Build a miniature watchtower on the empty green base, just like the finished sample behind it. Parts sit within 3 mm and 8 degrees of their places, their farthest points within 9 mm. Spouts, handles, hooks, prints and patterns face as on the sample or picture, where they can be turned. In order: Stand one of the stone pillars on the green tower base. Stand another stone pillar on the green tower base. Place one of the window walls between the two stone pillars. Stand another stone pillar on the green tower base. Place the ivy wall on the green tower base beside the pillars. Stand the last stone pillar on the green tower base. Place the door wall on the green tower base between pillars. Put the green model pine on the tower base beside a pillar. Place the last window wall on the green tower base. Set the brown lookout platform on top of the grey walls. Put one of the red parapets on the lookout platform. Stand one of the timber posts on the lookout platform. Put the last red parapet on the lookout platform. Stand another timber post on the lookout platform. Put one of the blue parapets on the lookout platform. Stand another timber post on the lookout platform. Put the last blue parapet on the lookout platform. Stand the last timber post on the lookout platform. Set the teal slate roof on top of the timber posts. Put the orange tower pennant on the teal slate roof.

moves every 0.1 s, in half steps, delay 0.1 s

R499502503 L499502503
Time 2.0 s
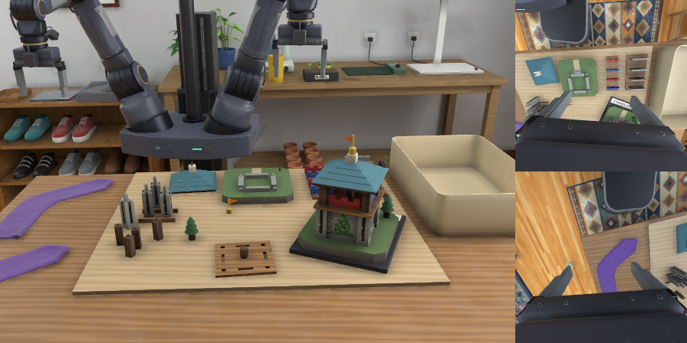C523 R352583589500600500599500488110e357515667 L528570577500600500599500488110e517515654

B501500504
B504499515
B508498530
B512497544
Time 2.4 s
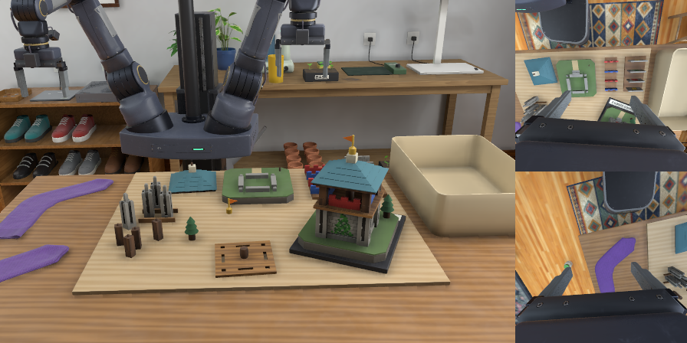C523 R354583586500600500600500491110e357515665 L531570579500600500600500491110e517515655

B515497556
B517496565
R501500502 B518496570
B518496571
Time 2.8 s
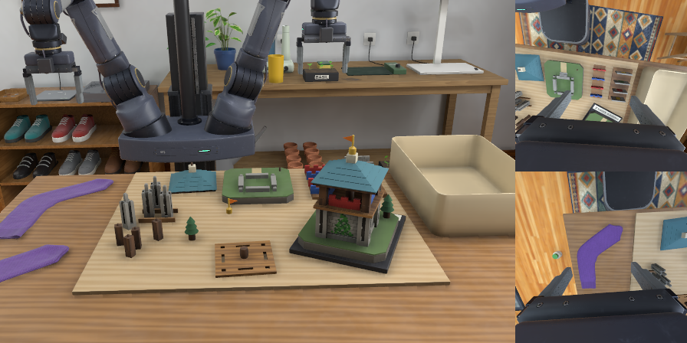C523 R372583565500600500600500509110e360515645 L547570590500600500600500509110e519515662

B518496570
B517496565
B515497558
B513498547
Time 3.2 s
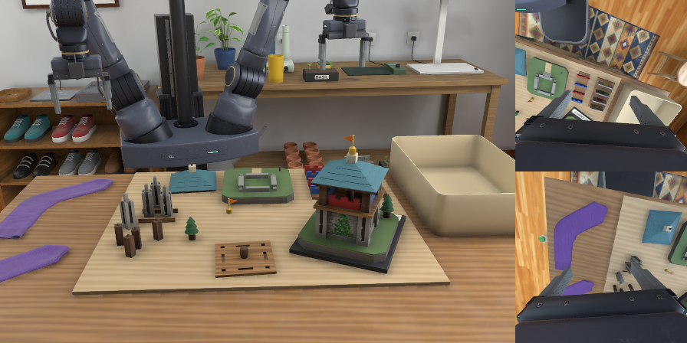C523 R396583547500600500596500529110e368515622 L562570606500600500596500529110e521515672

B509498534
B505498519
hold
hold
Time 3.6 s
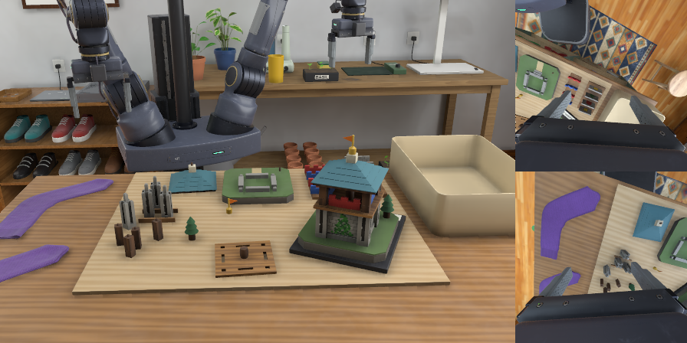C523 R407583540500600500593500537110e375515611 L568570614500600500593500538110e520515677

hold
hold
R503512493500498500460 L498502501500500500460
R509526485500494500460 L498502501500500500460
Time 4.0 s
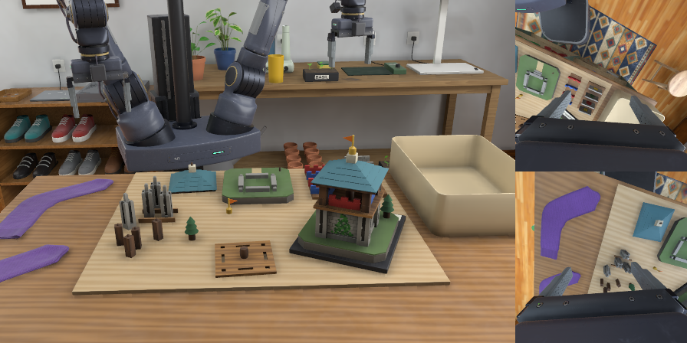C523 R407583540500600500593500537110e375515611 L568570614500600500593500538110e520515677

R519546466500486500460 L498502501500500500460
R528564451500480500500 L499502503500500500460
R535580439500472500500 L499502503500500500460
R536586434497464499460 L499500503500500500460
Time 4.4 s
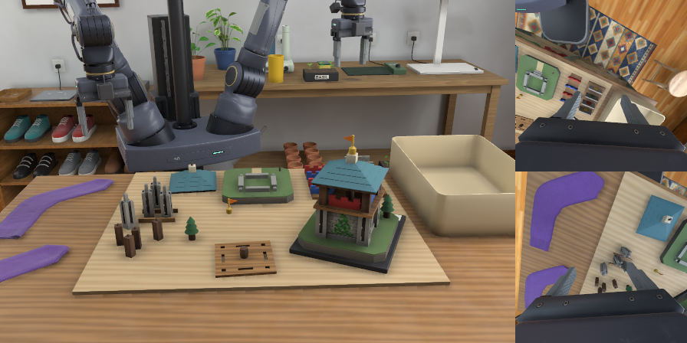C523 R412594531500600501588500548088e379518602 L568570614500600500593500537070e520515676

R536586434497464499460 L498500501500500500460
R535582439499466498469 L497500502500500500470
R528572451499474498500
R519556464497482499500 L499502503
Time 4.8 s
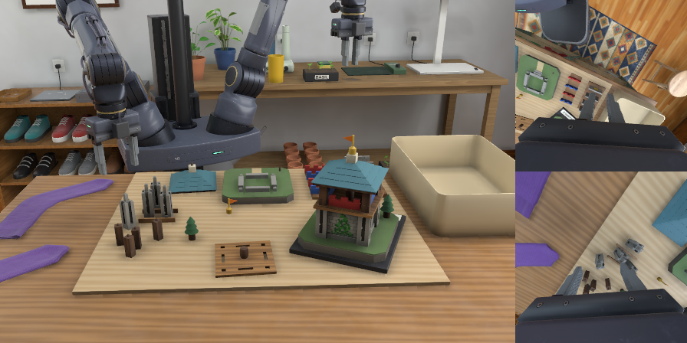C523 R420612517500600501572499569063e386527584 L568570614500600500593500538020e520515676

R511542481497488499500
R506528491 L499502503
R501516497500498500500
R500510500
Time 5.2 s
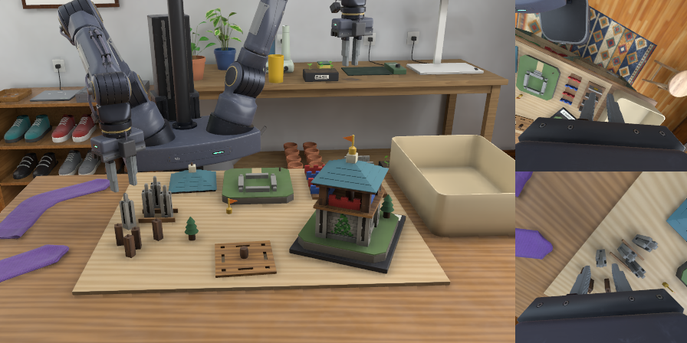C523 R422620513500600500567500574039e389532578 L568570614500600500593500537020e520515676

hold
R499504503
hold
hold
hold
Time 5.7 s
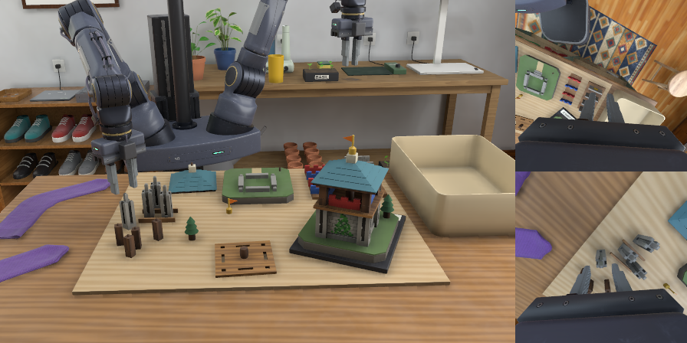C523 R422622513500600500567500574039e389533577 L568570614500600500593500537020e520515676

hold
hold
R499502503 L496502505
hold
L498502504
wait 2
R498514501
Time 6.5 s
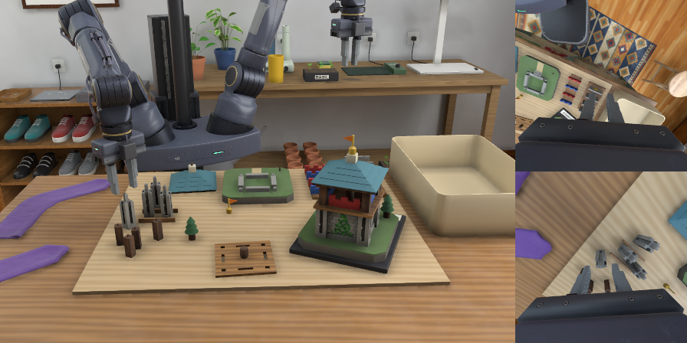C523 R422622513500600500567500574039e389533577 L568570615500600500593500537020e520515677

R498530501
R499546503
R499552503
R498544501
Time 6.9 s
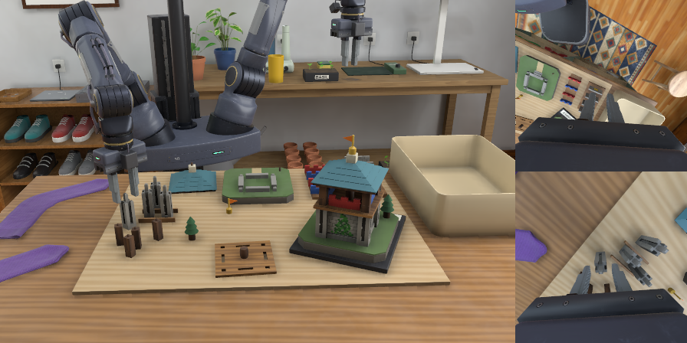C523 R422629513500600500567500574039e390535575 L568570615500600500593500537020e520515677

R497530502
R497518502
R498512501
hold
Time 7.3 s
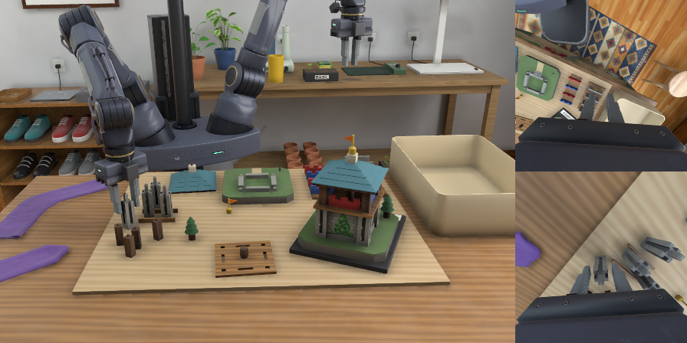C523 R422635513500600500567500574039e390537573 L568570615500600500593500537020e520515677

hold
hold
R499500503499500498461
hold
hold
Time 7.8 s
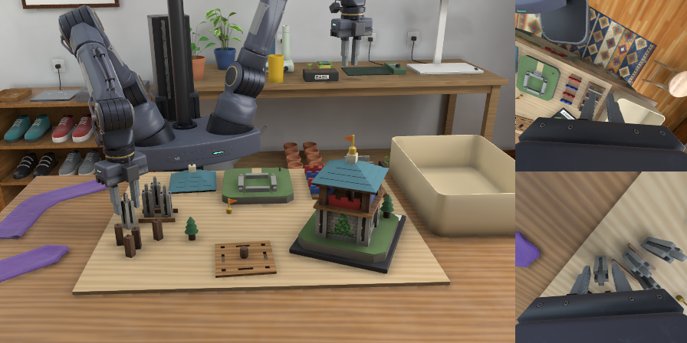C523 R422635513500600500567500574039e390537573 L568570615500600500593500537020e520515677

hold
hold
hold
R498496501
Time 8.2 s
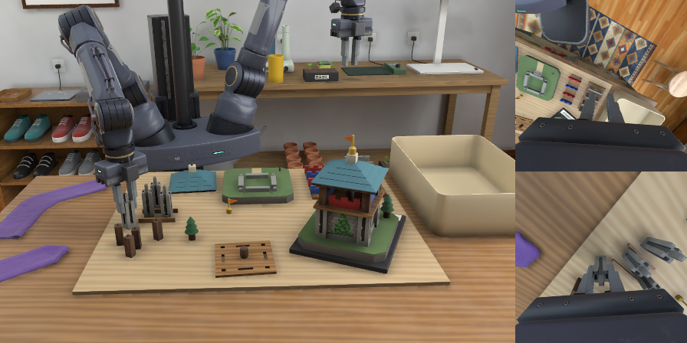C523 R422635513500600500567500574023e390537573 L568570615500600500593500537020e520515677

R498488501
R500472500
R501454502
R505430504500496500500
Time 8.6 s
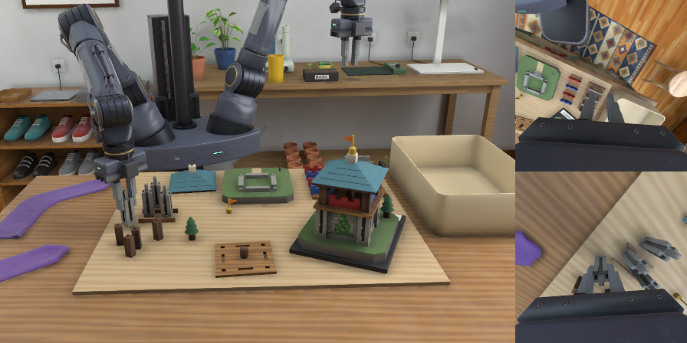C523 R422632513500600500567500574023e390536574 L568570615500600500593500537020e520515677

R515408509500490500500
R537406517500486500500
R565418530500482500500
R584444538501478502500
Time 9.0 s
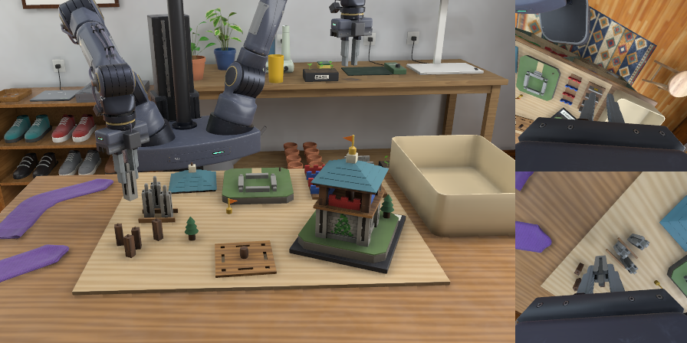C523 R426613515501600500562500579023e390530580 L568570615500600500593500537020e520515677

R602466543500476500500
R607488547500474500500
R608504549500472500500
R606514546500472500500
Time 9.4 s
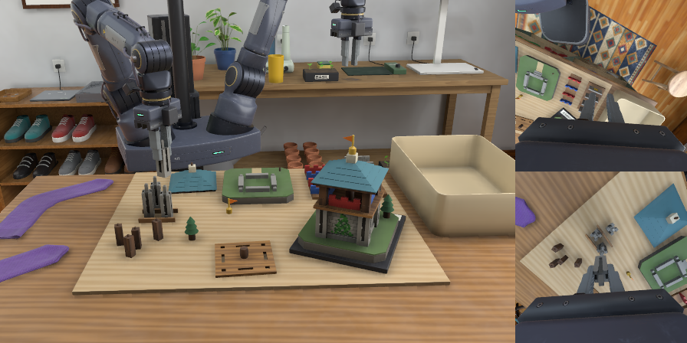C523 R447605524500600500547500588023e398529582 L568570615500600500593500537020e520515677

R608520545500472500500
R609522546499472498500
R604526547499472498500
R607526547500472500500
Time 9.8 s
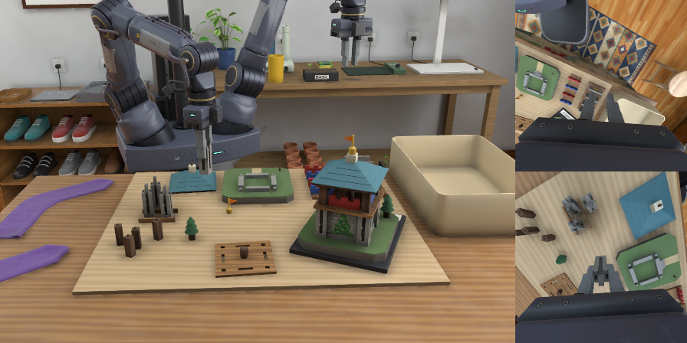C523 R471608533499600500528500596023e411532580 L568570615500600500593500537020e520515677

R603526545500476500500
R600524544501478497500
R597524542501480497500
R584524538500484500500
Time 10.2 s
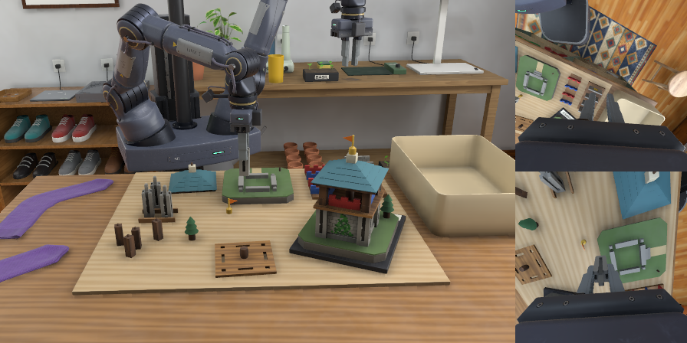C523 R494614543500600500509500600023e427539580 L568570615500600500593500537020e520515677

R567526530500488500500
R544524519499492498500
R522522512499496498500
R506518506
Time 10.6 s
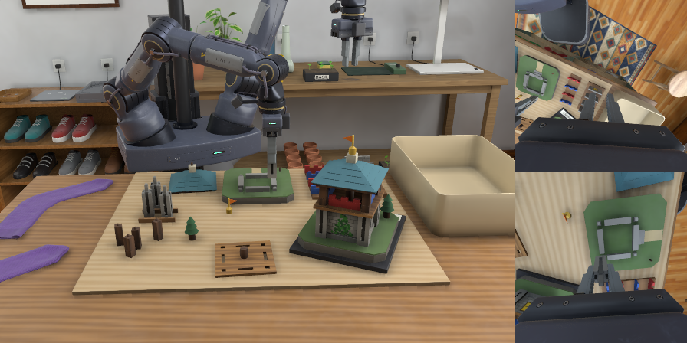C523 R510619550499600500499500600023e440547582 L568570615500600500593500538020e520515677

R501512502
R498508501500498500500
hold
R497504502
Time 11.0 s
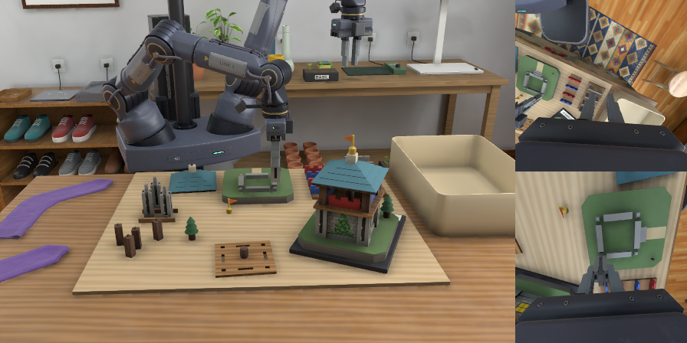C523 R511622550500600500498500600023e441548581 L568570615499600500593500537020e520515677

hold
hold
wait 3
R496500501
hold
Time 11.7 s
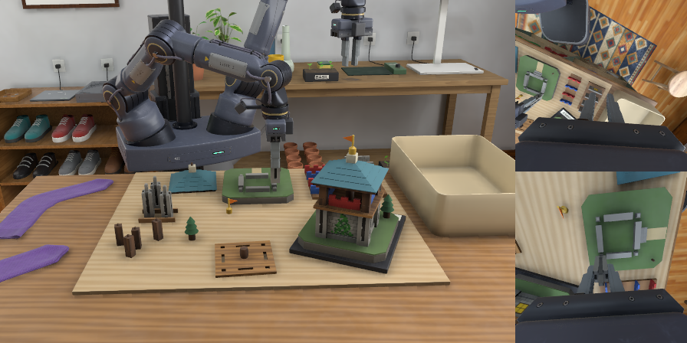C523 R511622550500600500497500600023e441548581 L568570615499600500593500537020e520515677

hold
hold
R496514501
R494528502501500497500
R494528502
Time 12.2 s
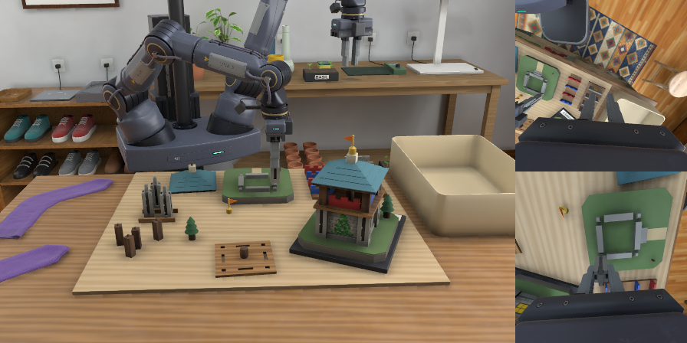C523 R511623550500600500497500600023e441548581 L568570615499600500593500537020e520515677

R496518501
R497518502
R497520502
R496522501e497508492
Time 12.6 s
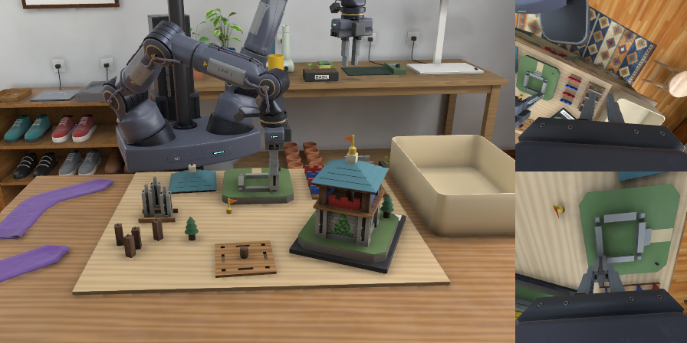C523 R511628550501600501497499600023e441549580 L568570615499600500593500537020e520515677

R496522501
R496518501
R496518501
R496520501
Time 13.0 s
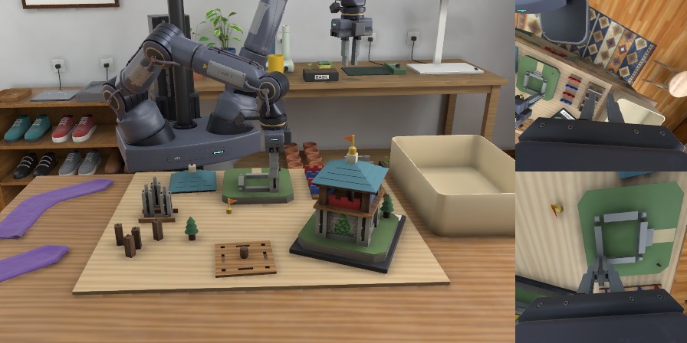C523 R511629550501600500497500600023e441550579 L568570615500600500593500537020e520515677

R496518501
R496512501
R494504502
hold
R496502501
hold
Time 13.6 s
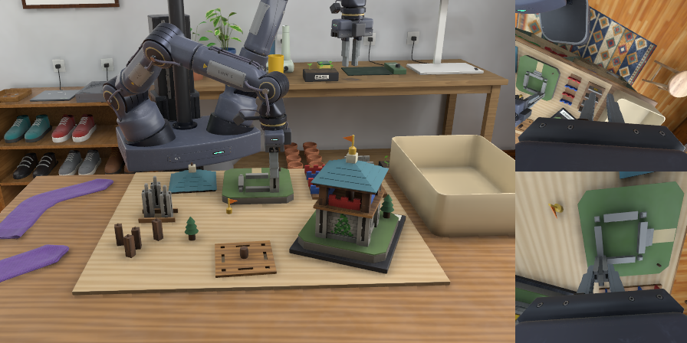C523 R511629550501600500497500600023e440550579 L568571615499600500593500538020e520515677

hold
R496502501500500500516
hold
hold
hold
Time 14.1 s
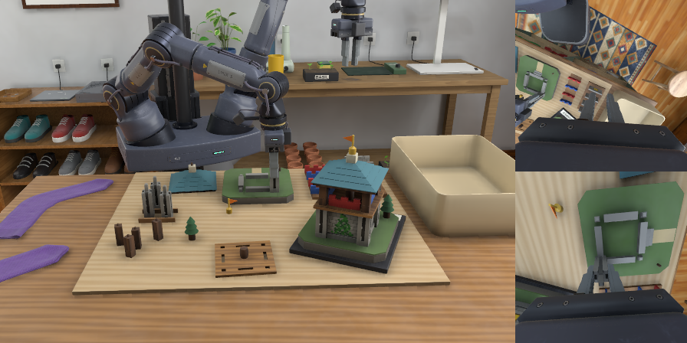C523 R510629550501600500497500600030e440550579 L568570615499600500593500537020e520515677

hold
hold
R497498502 L497504499
R497486502 L497514495497496499500
R498470501 L494528487496490498500
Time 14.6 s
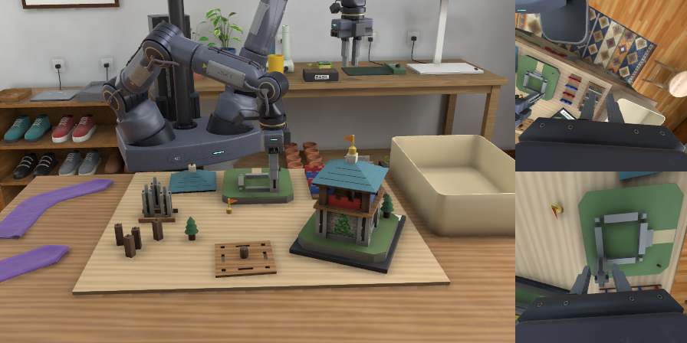C523 R510629550501600500497500600039e440550579 L568571614500600500593500538020e520515677

R498452501 L491554475490478495500
R496442501 L488578460483464489500
R482450495 L489590454481452486500
R464468488 L491590453480450484500
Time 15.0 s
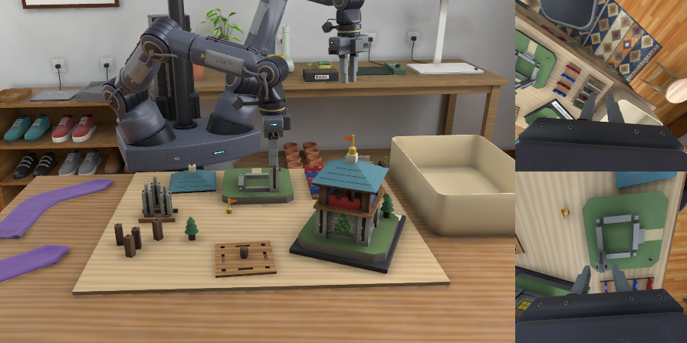C523 R510618550501600500497500600039e439547581 L567584608506600492583500556020e520515677

R434486476501502502500 L491580461483458485500
R410498468 L493564471487470487500
R396504461500502500500 L495546484492480491500
R390506459500504500500 L496530493495488496500
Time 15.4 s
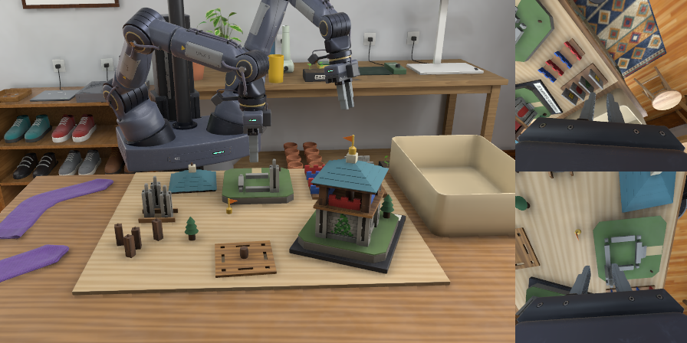C523 R495615544500600501498499600039e429540579 L565600600519597485564500577020e521515674

R394506462 L499516498
R393506460498504501500 L498510501
R390506459 L498506501
R393504460500502500500
